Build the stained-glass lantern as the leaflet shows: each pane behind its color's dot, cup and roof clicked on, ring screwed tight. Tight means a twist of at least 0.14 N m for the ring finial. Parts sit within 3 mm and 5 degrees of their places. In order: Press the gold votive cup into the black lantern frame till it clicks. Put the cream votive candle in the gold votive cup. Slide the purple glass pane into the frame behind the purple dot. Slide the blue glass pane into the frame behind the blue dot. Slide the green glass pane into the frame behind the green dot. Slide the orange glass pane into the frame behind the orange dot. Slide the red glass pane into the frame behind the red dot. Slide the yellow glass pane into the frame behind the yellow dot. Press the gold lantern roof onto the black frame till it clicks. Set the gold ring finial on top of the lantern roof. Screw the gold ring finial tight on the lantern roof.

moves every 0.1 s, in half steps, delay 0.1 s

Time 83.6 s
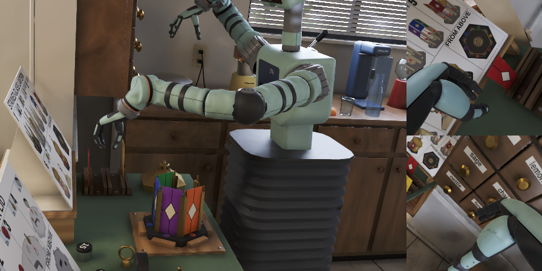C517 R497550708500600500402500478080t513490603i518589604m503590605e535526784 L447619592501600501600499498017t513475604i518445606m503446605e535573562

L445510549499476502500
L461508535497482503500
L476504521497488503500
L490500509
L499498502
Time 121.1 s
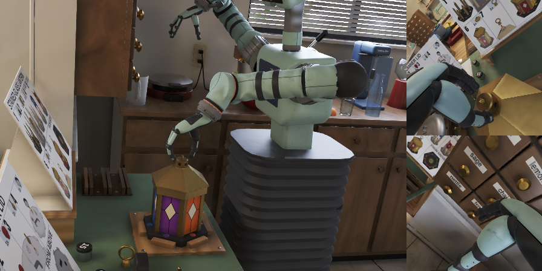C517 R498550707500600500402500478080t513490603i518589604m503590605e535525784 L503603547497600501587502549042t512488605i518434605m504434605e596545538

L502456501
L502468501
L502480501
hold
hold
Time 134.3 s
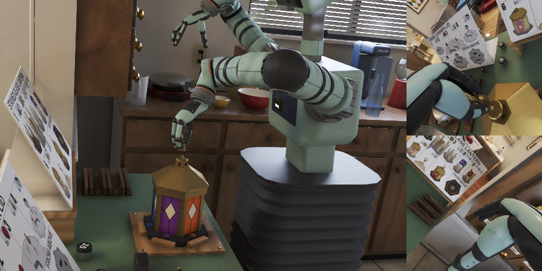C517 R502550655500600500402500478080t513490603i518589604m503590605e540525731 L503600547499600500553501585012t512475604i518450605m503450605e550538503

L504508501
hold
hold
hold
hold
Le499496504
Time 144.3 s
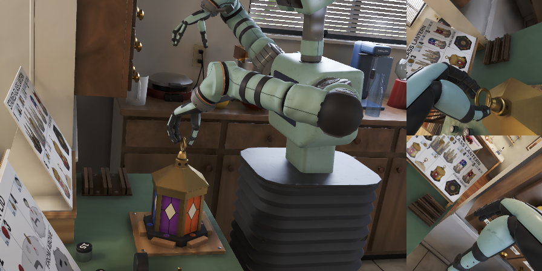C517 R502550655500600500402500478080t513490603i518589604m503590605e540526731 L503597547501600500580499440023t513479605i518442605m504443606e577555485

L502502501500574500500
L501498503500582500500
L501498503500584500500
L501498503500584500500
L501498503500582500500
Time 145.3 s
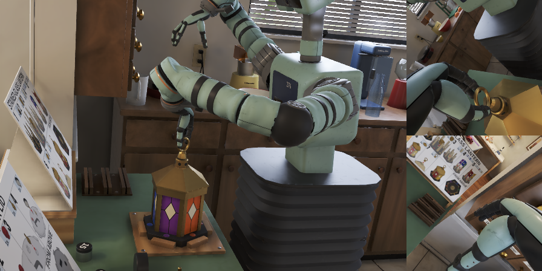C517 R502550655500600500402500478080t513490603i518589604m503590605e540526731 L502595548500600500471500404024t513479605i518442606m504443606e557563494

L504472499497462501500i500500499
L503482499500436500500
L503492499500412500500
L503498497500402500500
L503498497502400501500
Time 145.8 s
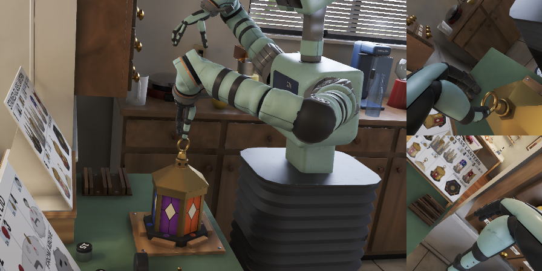C517 R502550655500600500402500478080t513490603i518589604m503590605e540526731 L503592547501600498526498403024t513479604i518443605m504443606e566560489

L503498499501400503500
L504496499501400503500
L504496501501400503500
L504496501500402500500
L504496501500402500500
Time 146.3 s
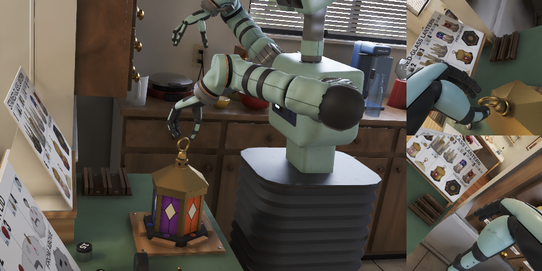C517 R502550655500600500402500478080t513490603i518589604m503590605e540526731 L503592547502600500596498473024t513479604i518442605m504443606e576550486

L504498501499400502500
L502498501499398502500
L502496501497400501500
L503496503497400501500
L503496503496404501500
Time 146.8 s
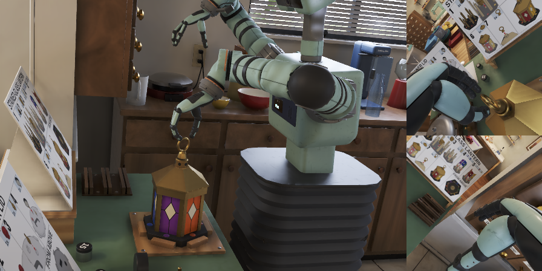C517 R502550655500600500402500478080t513490603i518589604m503590605e540526731 L504592547500600502578499562024t513479604i518442605m504443606e559541496

L503494503496418499500e447432564
L504496506499436497500e473392582
L505498504499444497500e490358611
L505500497498448499500e499370624
L503510497497454501500e494412618
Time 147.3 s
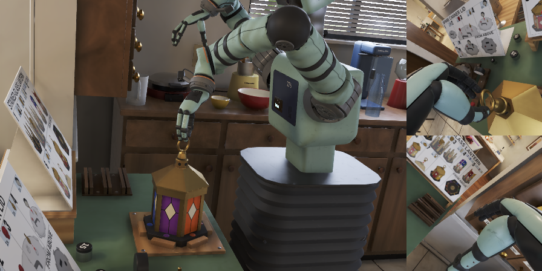C517 R502550655500600500402500478080t513490603i518589604m503590605e540525731 L504593548501600501526498596024t513479604i518442605m504443606e552511521

L501518496497474501500e489456583
L499522496498506499500e492492525
L500520494500542500500
L504512495500578500500
L503500497502600501500
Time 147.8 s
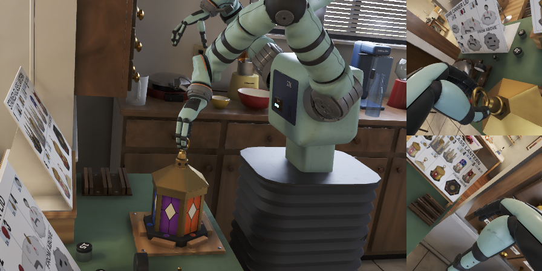C517 R502550655500600500402500478080t513490603i518589604m503590605e540525731 L504598547501600500545500589024t513479604i517442605m504443606e553509524

L503498499502606501500
L503498499500608500500t500498500i500501500m500502499
L501496498500608500500t500494499i500504499m500503499
L501496498502606501500t501490498i500507499m500504499
L503498499502604501500
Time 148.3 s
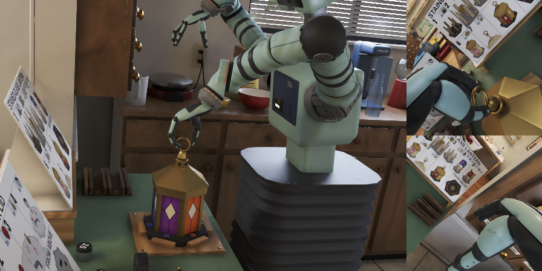C517 R502550655500600500402500478080t513490603i518589604m503590605e540525731 L503598547502600499600498510019t513476604i517443605m504445605e571523498

L503498499502602501500t500496499i500505499m500500499
L500496500502594501500t499501501i500501500m500498500
L497496501502590501500t499504501i500499500e505542479
L497496501502594501500t499504501m500498501
L500496500502600501500t499504501i501498501
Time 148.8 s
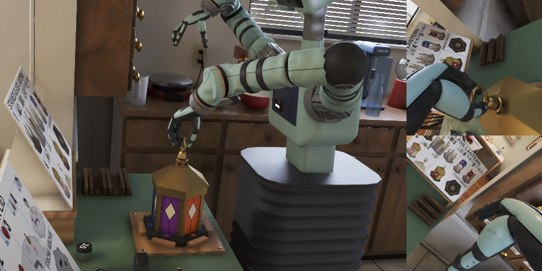C517 R502550655500600500402500478080t513490603i518589604m503590605e540525731 L503598547501600498569498427016t514474603i517446605m504444604e576534491

L501496503502604501500
L501498504502606501500i501498500m500499500
L503498505502600501500t499502500i500499500
Re498500499 L504496508501592498500m500501500e430554521
L504492506501572498500m500499500e442578514
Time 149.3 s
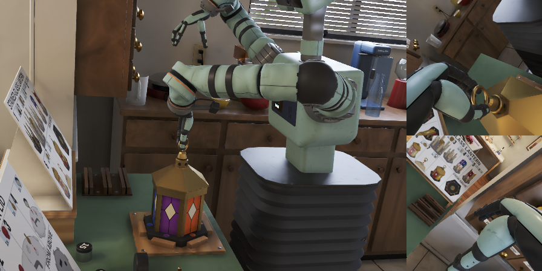C517 R502550655500600500402500478080t513490603i518589604m503590605e540525731 L503598548500600500482500402021t513478604i517444605m504443605e561545494

L502484501500530500500e473550506
L503474499497492501500i500501500m500503500e501508498
L504470499498472499500
L503474499498454499500i500499500m500499500
L503486499498426499500t500501500
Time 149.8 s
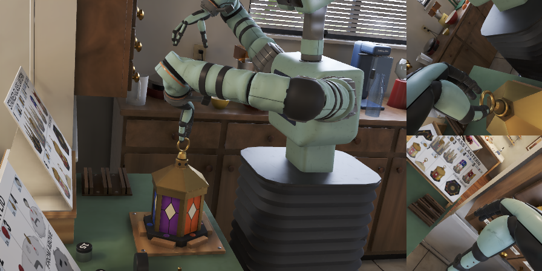C517 R502550655500600500402500478080t513490603i518589604m503590605e540525731 L503593547500600500483500401020t513478604i517444605m504446605e560550493

L503494497500404500500
L503496497501396503500
L503496497501396503500
L504496499500396500500
L504498501500396500500
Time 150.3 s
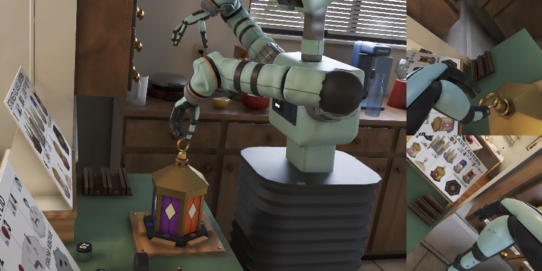C517 R502550655500600500402500478080t513490603i518589604m503590605e540525731 L503592546501600499567499426024t513479604i517442605m504442605e576544488

L504498501499396502500
L504496501499396502500e478472516
L502496501499396502500
L502496501499394502500
L501496503497394501500
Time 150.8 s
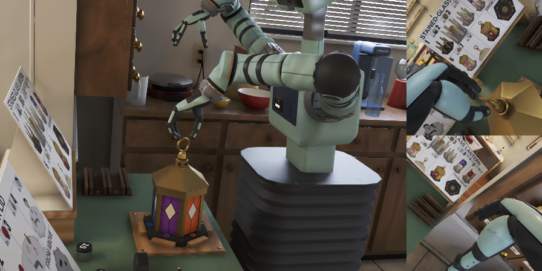C517 R502550655500600500402500478080t513490603i518589604m503590605e540525731 L504592547502600501599498515024t513479604i517442605m504442605e574537491

L503496503496394501500e419436572
L503496503496396501500
L504494501496400501500
L505496504496412499500e454420605
L506498502497422497500e478388642
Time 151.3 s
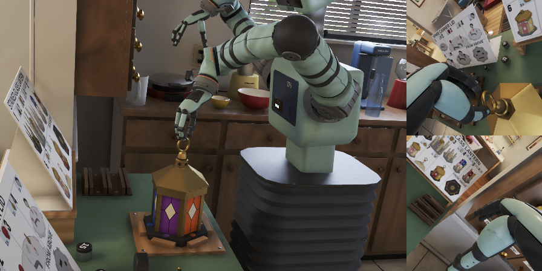C517 R502550655500600500402500478080t513490603i518589604m503590605e540525731 L504592548501600502545498589024t513479604i517442605m504442605e555522508

L503492499496440501500e492406630
L499488496497470503500e501458568
hold
hold
hold
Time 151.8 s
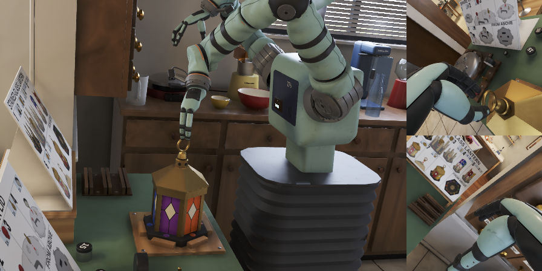C517 R502550655500600500402500478080t513490603i518589604m503590605e539525731 L504592547500600501511499599024t513479604i517442605m504442605e553505531

L503498499
L504500501
L502510501498502499500
L503522499498508499500
L501526498499520502500
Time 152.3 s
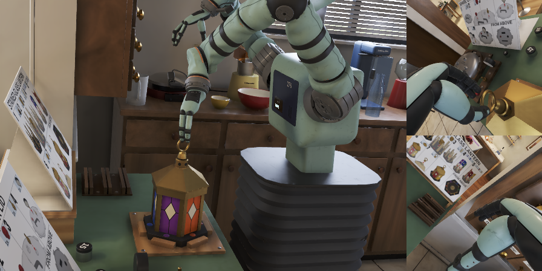C517 R502550655500600500402500478080t513490603i518589604m503590605e540526731 L504595547501600500514500599024t513479604i517442605m504442605e551506531

L501524496500536500500
L503512497500566500500
L503502497502592501500
L503498497502604501500
L503498497502606501500
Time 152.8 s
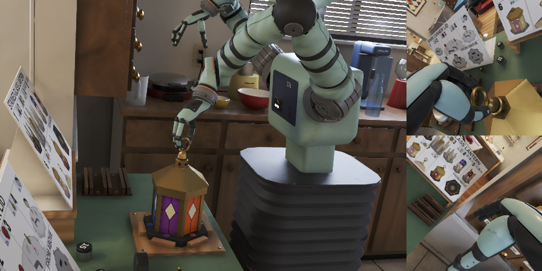C517 R502550655500600500402500478080t513490603i518589604m503590605e540526731 L504598547501600499573500568024t513479604i517442605m504442605e558514513

L501498498502606501500i501501500
L501498498502606501500t499500501
L501496498502602501500i501502500
L501496498502598501500e550530464
L500498500502594501500
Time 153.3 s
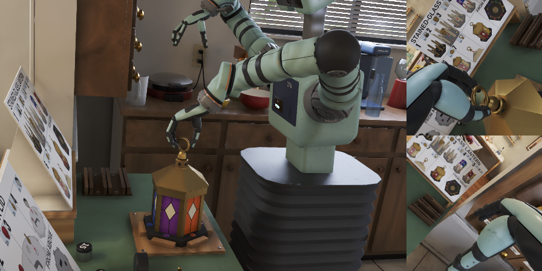C517 R502550655500600500402500478080t513490603i518589604m503590605e540525731 L503598547501600499598499478025t513479605i518441606m504442605e576527494

L499498502502590501500e511538479
L498496499502592501500t500500499i500503499
L500496500502598501500
L501496504504604499500i499503499
L501496504504606499500
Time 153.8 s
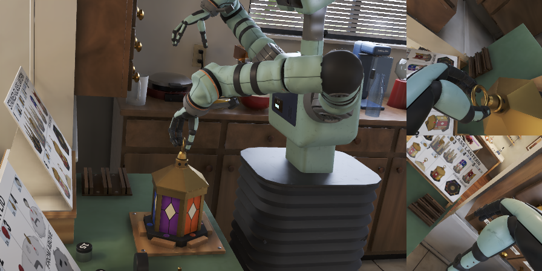C517 R502550655500600500402500478080t513490603i518589604m503590605e540526731 L503598547500600499543499410024t513479604i518442605m504442605e572538491

L501496504502602501500
L503496505500592500500e432544520
L504496506501582498500e435582516
L504488501500548500500e459570509
L501478496500506500500e491524501
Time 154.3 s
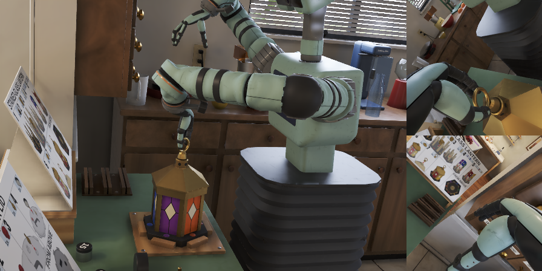C517 R502550655500600500402500478080t513490603i518589604m503590605e540525731 L503598548500600501469501405024t513480604i517444605m504442605e559549494

L503470499498478499500t500498500i501500500e510492495
L504470499498464499500t500499500
L504478499500442500500
L503490499500418500500i500499500
L501498496500404500500
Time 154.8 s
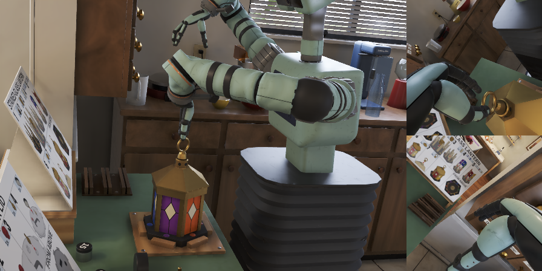C517 R502550655500600500402500478080t513490603i518589604m503590605e540525731 L503592547501600500512500401023t513479604i518443605m504442605e567549490

L503498497499400502500
L504496499499400502500
L504496501501400503500
L504498501501400503500
L504498501501400503500
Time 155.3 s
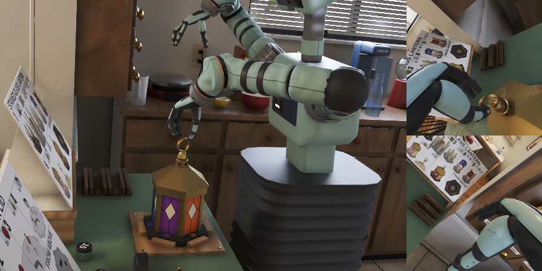C517 R502550655500600500402500478080t513490603i518589604m503590605e540525731 L503592546501600500588499452024t513479604i518443605m504442605e579542487

L502496501499400502500e472476516
L502496501499400502500
L503496503499400502500
L503496503499400502500
L503496503497400501500e423440567
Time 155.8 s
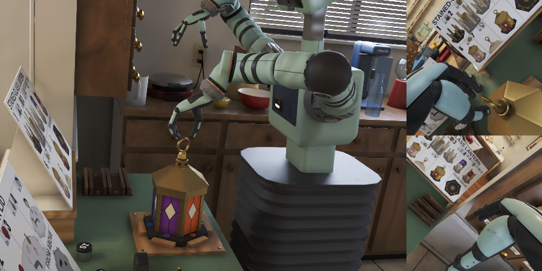C517 R502550655500600500402500478080t513490603i518589604m503590605e540525731 L504592547500600501590499543024t513479604i518443605m504442605e566534495

L503496503496400499500
L502494501496408499500
L503496503496420499500e456434582
L505502504498430499500e472404615
L504510499498442499500e485402628
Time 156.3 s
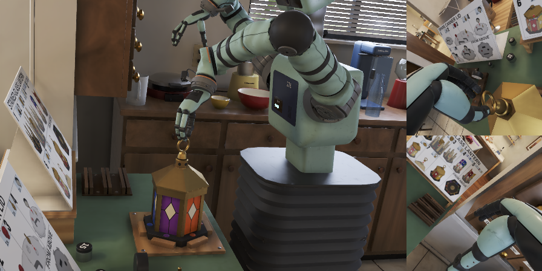C517 R502550655500600500402500478080t513490603i518589604m503590605e540525731 L504593548501600501532499595024t513479604i518443605m504442605e552514518

L501516498497460501500e488434610
L501520498497492501500e491478552
L501520496497528501500
L502514494500566500500
L502504494502592501500e537540396
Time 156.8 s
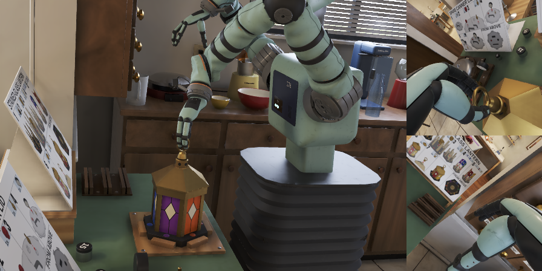C517 R502550655500600500402500478080t513490603i518589604m503590605e539526731 L504598547500600499539500592024t513479604i518442605m504442605e553508526

L503498497502604501500
L501498496500606500500
L501498498500606500500
L500498500502608501500t499500500i500501500
L501498498502606501500e569548439
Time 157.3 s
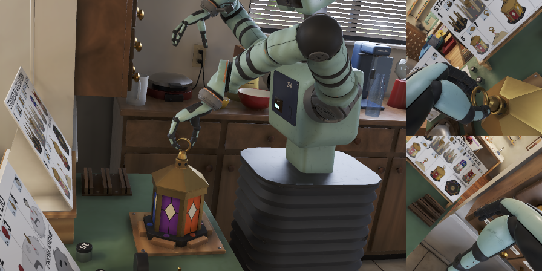C517 R502550655500600500402500478080t513490603i518589604m503590605e540526731 L503598547501600499596499527024t514479604i518442605m504442605e566520503

L501498498502602501500i500501500
L502496501502598501500i500501500
L500496500502592501500t499500500e514540477
L498496499502590501500i500502500
L499496502503596499500
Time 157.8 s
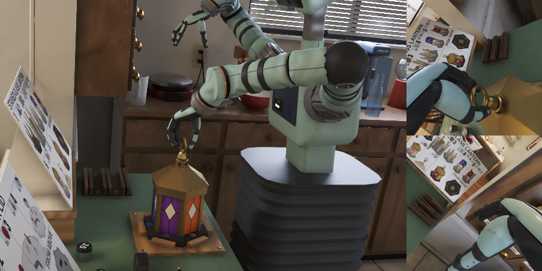C517 R502550655500600500402500478080t513490603i518589604m503590605e540526731 L503599546500600498574499433025t513479604i517441605m504442605e577533491

L499496504503602499500i500503500
L501496504504606499500
L503496505504602499500i501503500
L503498505502592501500e432544520
L503496505500584500500e435582516
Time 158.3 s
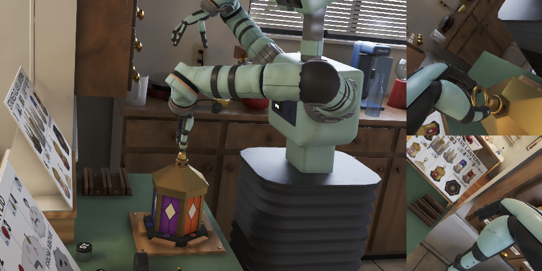C517 R502550655500600500402500478080t513490603i518589604m503590605e540525731 L503598547500600501489501401024t513479604i518443606m504442605e562544493

L504488501500548500500e460574508
L503478497498506499500t500499500
L503470499498480499500i500500499
L504466499500464500500
L504478499500438500500
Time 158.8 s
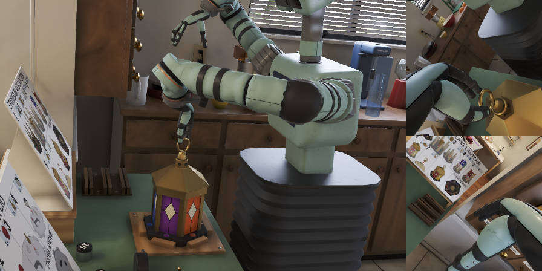C517 R502550655500600500402500478080t513490603i518589604m503590605e540526731 L503594547500600500478500402023t513479604i518444605m504442605e559552493

L503492499500412500500i500499500
L501498496500400500500
L503498497500396500500
L503498499501396503500
L504496501501396503500
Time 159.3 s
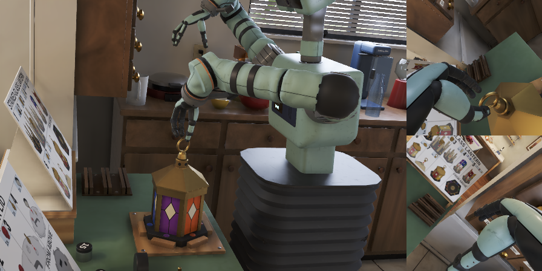C517 R502550655500600500402500478080t513490603i518589604m503590605e539526731 L503592546501600499567499426023t513479604i518443605m504442605e577544487

L506496502502396501500e513466506
L504496501499396502500
L503496503499394502500
L501498503499394502500
L502496501497396501500
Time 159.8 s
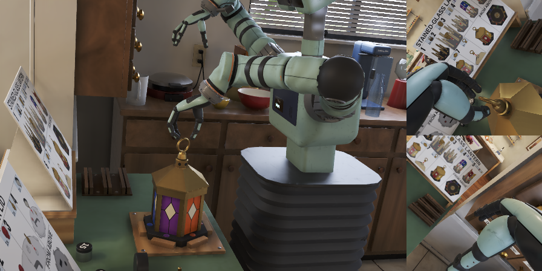C517 R502550655500600500402500478080t513490603i518589604m503590605e540525731 L504592547501600501600499506024t513479604i518443605m504442605e575538490

L501496503497396501500
L503496503497394501500e421432579
L503496503496396501500
L503496503496406499500e443430595
L505498504497420497500e468400622
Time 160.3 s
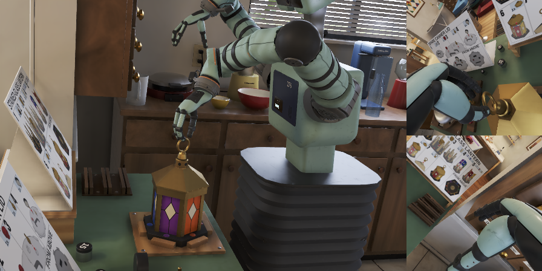C517 R502550655500600500402500478080t513490603i518589604m503590605e540525731 L504592547500600501552499586024t513479604i518443605m504442605e556524506

L504496499496428499500e488386648
L501490496497452503500e498426607
Le501476542
hold
hold
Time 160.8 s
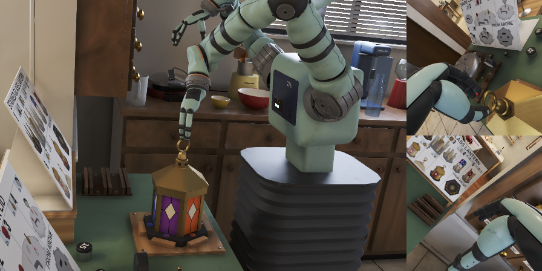C517 R502550656500600500402500478080t513490603i518589604m503590605e539526731 L504592548500600500512500599024t513479604i518443605m504442605e553505532

hold
hold
L502508501500506500500
L502522501500516500500
L503526499500526500500
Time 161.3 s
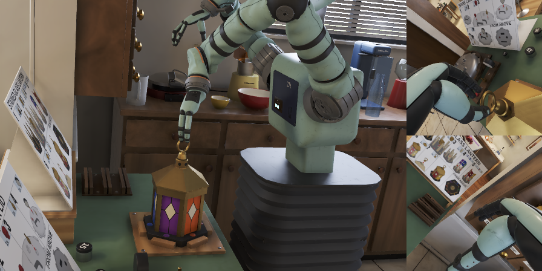C517 R502550655500600500402500478080t513490603i518589604m503590605e540526731 L504595547500600500517500598024t513479604i518443605m504442605e552506530

L503524497500538500500
L501514496500566500500
L501504496502590501500
L503498497502602501500
L503498497502604501500i499500500
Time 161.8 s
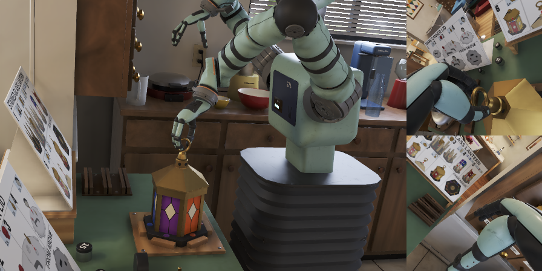C517 R502550655500600500402500478080t513490603i518589604m503590605e540526731 L504598547501600500575500566024t513479604i518442605m504442605e559515512

L501498498502604501500
L501498498502604501500
L501498498502600501500
L501498498502598501500t499500500e547528467
L500496500502592501500i501501500
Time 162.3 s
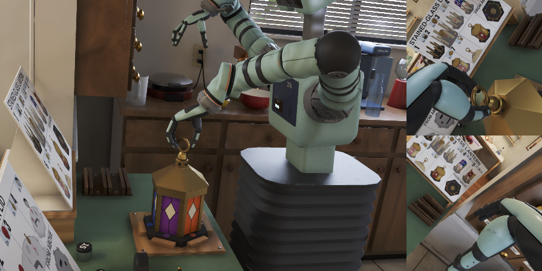C517 R502550655500600500402500478080t513490603i518589604m503590605e540526731 L503599547501600499597499476024t514479605i517441605m504442605e576527494

L498496499502588501500e509538480
L497498501502590501500i501502500
L499496502504598499500t498499500
L499496504504602499500
L501496504503604499500i500502500
